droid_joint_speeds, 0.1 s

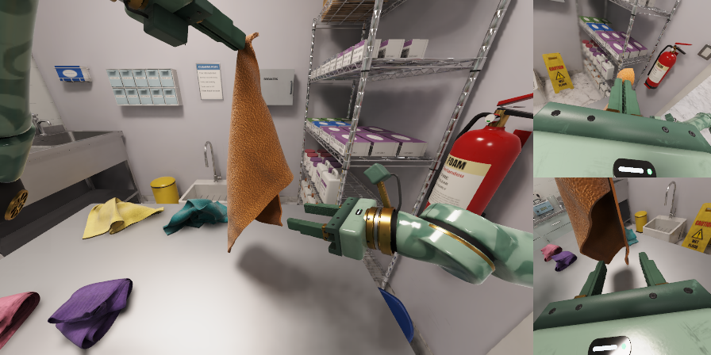R joints 100 60 -77 136 -144 41 38, 525 -73 1022, 61 74 -28, 77 -64 0, 56. L joints 119 23 -38 99 97 -100 -118, 564 48 1320, 74 -62 -27, -64 -76 0, 3. Torso joints 180. Base. Head 0 25. Camera 233 0 1244, 91 0 -42, 0 -100 0

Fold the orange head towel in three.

[-0.14, -0.36, -0.02, -0.21, -0.37, 0.20, 0.08, 0.53, -0.01, 0.00, 0.01, 0.00, 0.00, 0.00, -0.01, 0.99, -0.001, 0.000, 0.000, 0.00, 0.00, 0.00]
